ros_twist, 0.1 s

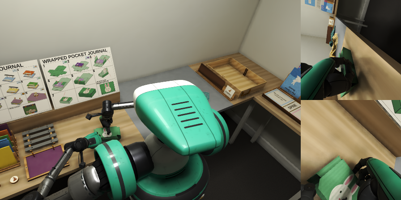R 494 72 36, -35 -5 -93, 94 -3 -35, 41, tips 15 8 118, 15 85 118, 6 44 74, -10 40 66, -21 39 59. L 447 158 24, 59 -13 -79, 12 99 -8, 0, tips 32 -78 95, 29 -109 122, 5 -40 64, -10 -38 59, -22 -38 54. Base. Camera -315 336 1066, 61 -42 -67, -49 -87 10

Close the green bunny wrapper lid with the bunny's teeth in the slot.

right_twist: {linear: {x: -0.001, y: 0.002, z: -0.017}, angular: {x: -0.16, y: -0.32, z: 0.00}}
right_gripper: {position: 0.041}
right_thumb: {thumb_x: 0.000, thumb_y: 0.000, thumb_z: 0.000}
right_index: {index_x: 0.000, index_y: 0.000, index_z: 0.000}
right_middle: {middle_x: 0.000, middle_y: 0.000, middle_z: 0.000}
right_ring: {ring_x: 0.000, ring_y: 0.000, ring_z: 0.000}
right_little: {little_x: 0.000, little_y: 0.000, little_z: 0.000}
left_twist: {linear: {x: 0.000, y: 0.000, z: 0.000}, angular: {x: 0.00, y: 0.00, z: 0.00}}
left_gripper: {position: 0.000}
left_thumb: {thumb_x: 0.000, thumb_y: 0.000, thumb_z: 0.000}
left_index: {index_x: -0.005, index_y: -0.017, index_z: -0.008}
left_middle: {middle_x: 0.000, middle_y: 0.000, middle_z: 0.000}
left_ring: {ring_x: 0.000, ring_y: 0.000, ring_z: 0.000}
left_little: {little_x: 0.000, little_y: 0.000, little_z: 0.000}
cmd_vel: {linear: {x: 0.000, y: 0.000}, angular: {z: 0.00}}
